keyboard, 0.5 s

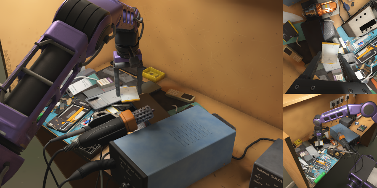R -36 629 992, 1 100 5, -98 2 -18, 56. Camera 1493, 0 54 84, 100 -1 0

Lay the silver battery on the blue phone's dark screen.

> d58 f13 s11 q16 j1 x10
